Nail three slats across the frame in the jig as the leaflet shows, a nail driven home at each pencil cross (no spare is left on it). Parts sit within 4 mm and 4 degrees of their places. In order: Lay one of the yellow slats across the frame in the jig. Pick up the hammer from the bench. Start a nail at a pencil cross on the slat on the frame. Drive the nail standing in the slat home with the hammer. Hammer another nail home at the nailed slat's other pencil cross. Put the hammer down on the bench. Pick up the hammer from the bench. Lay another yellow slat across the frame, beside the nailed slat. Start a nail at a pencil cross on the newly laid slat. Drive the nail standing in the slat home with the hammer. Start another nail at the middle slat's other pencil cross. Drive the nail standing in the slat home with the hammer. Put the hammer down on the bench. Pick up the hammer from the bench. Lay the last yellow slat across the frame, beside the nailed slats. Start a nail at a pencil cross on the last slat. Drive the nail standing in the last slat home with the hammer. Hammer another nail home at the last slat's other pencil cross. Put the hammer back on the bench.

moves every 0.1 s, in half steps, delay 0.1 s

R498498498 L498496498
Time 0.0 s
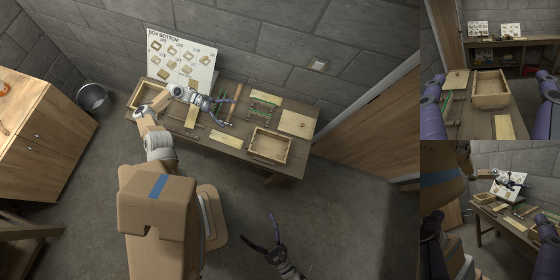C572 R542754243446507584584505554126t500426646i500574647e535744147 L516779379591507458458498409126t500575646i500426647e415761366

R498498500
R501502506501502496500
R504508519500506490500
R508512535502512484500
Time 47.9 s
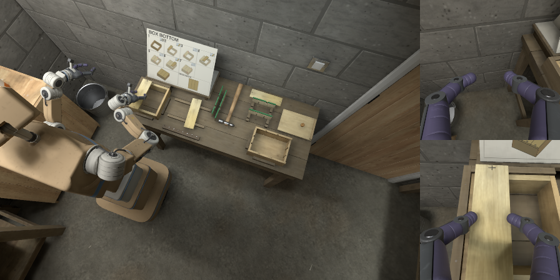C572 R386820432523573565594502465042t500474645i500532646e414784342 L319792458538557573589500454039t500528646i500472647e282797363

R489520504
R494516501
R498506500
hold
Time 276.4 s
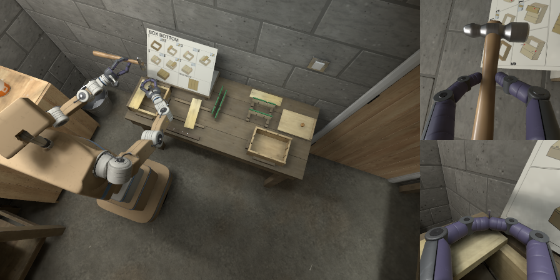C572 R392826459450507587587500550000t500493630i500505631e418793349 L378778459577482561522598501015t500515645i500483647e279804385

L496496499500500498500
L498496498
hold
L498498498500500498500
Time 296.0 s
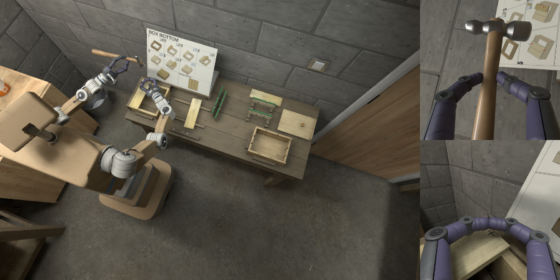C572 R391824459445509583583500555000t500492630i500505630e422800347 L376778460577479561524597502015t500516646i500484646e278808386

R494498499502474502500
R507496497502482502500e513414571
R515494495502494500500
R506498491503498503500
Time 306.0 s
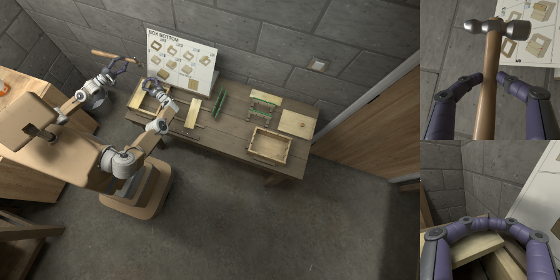C572 R392825459435504575576500566000t500492630i500504630e425785360 L375779460577480561524597501015t500516646i500484646e276809386

L491710502511500552500
L494540499502500509500
L504324493491500457500
R500492492 L506320491491500459500
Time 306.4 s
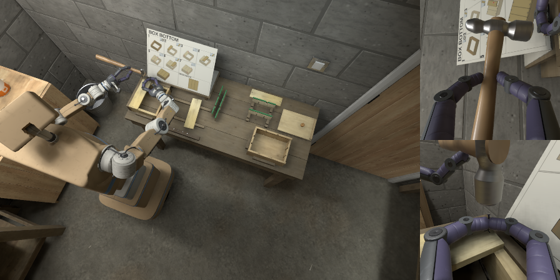C572 R392825459435504575576500566000t500492630i500504630e425785360 L374795461579488561511599504016t500516646i500484646e273810384

L501426494496500483500
hold
hold
L498496498
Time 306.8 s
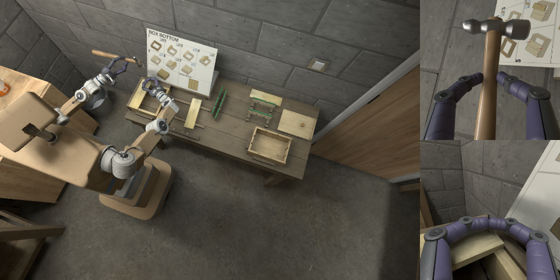C572 R392824459435504576576500566000t500492630i500504630e425785360 L374779460577480561524597501015t500516646i500484646e277809385

hold
hold
R497496493 L498502498
R497498493 L498508500500500500500
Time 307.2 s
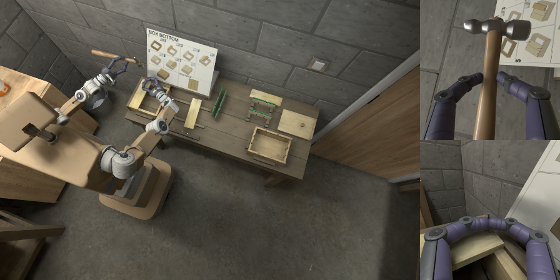C572 R392825459435504576576500565000t500492630i500504630e425785360 L374779460577480561524597501015t500516646i500484646e277809385

L498506500
hold
hold
hold
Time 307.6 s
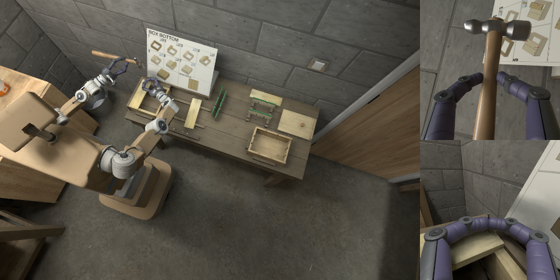C572 R392825459435504576576500565000t500492630i500504630e425785360 L374781460577481561523597501015t500516646i500484646e276809385

L496632501507500532500e475502500
L491724502512500556500
L492550500501500513500
R497496493500500500500 L505322495491500459500
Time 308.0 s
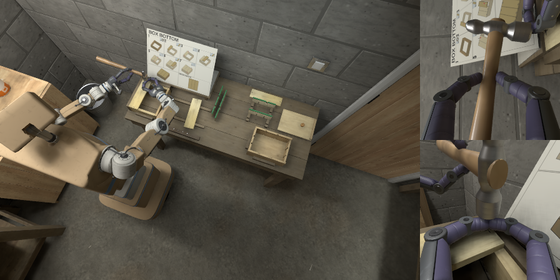C572 R392825459435504576576500565000t500492630i500504630e425785360 L373808461579496561501600505015t500516646i500484646e273810384

R499496494 L506320493493500457500
L501430494
hold
hold
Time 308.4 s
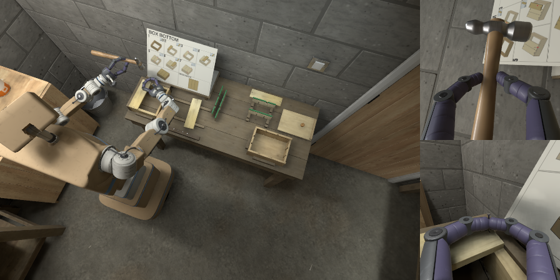C572 R392825459434504575575500566000t500492630i500504630e425785360 L374780460577481561523597502015t500516646i500484646e276809385

hold
hold
R497494495 L498496498
hold
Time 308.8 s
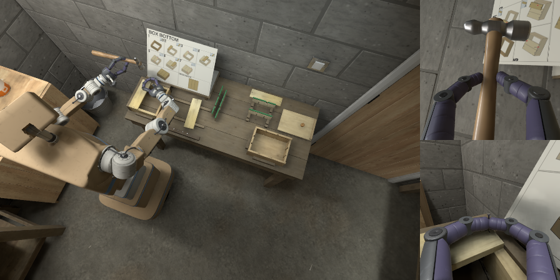C572 R392825459434504575576500566000t500492630i500504630e425785360 L374781460577481561523597502015t500516646i500484646e276809385

hold
hold
hold
hold
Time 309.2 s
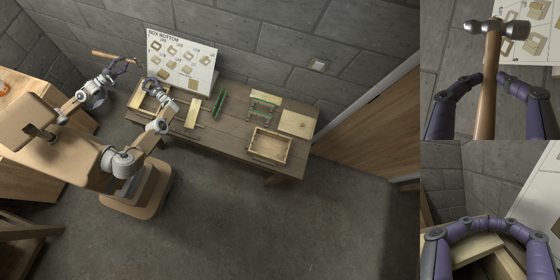C572 R392825459435504575576500566000t500492630i500504630e425785360 L374781460577481561523597502015t500516646i500484646e276809385

Ri500496497
hold
Rt500500499i500499499
Rt500498500i500502500
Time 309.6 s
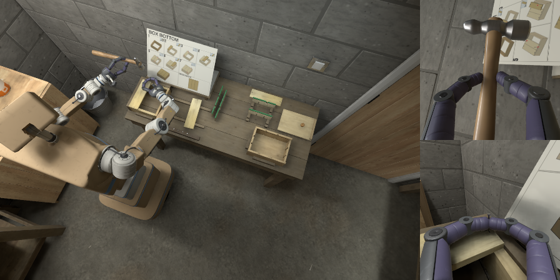C572 R392825459435504575576500566000t500492630i500504630e425785360 L374781460577481561523597502015t500516646i500484646e276809385

Rt500496500i500504500
Rt500494500i500507500
Rt500492500i500512500
Rt500495500
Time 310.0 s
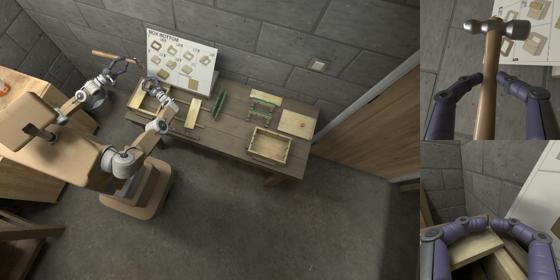C572 R392825459435504576576500565005t500487629i500509630e425785360 L374781460577481561523597502015t500516646i500484646e276809385

Ri500506501
hold
hold
R506494485
R512492474t500501501i500499500
